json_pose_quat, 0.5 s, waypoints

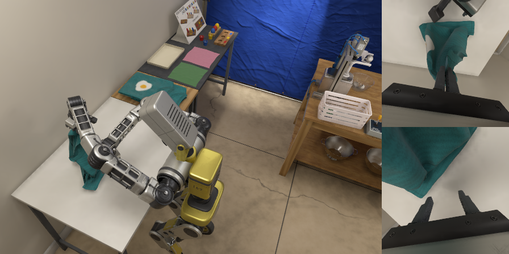R 445 90 101, 17 2 -99, -43 -90 -9, 62. L 589 75 317, 20 -1 -98, 7 100 0, 5. Base. Camera -274 738 1385, 25 -64 -73, -91 -41 4
{"right": {"position": [0.445, 0.090, 0.101], "rotation": [0.031, -0.971, 0.224, -0.078], "gripper": 0.062}, "left": {"position": [0.589, 0.075, 0.317], "rotation": [0.103, 0.033, 0.994, -0.003], "gripper": 0.005}, "base": [0.000, 0.000, 0.000]}

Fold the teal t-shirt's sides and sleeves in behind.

{"right": {"position": [0.460, 0.119, 0.088], "rotation": [0.022, -0.990, 0.104, -0.090]}, "left": {"rotation": [0.104, 0.034, 0.994, -0.003], "gripper": 0.000}}
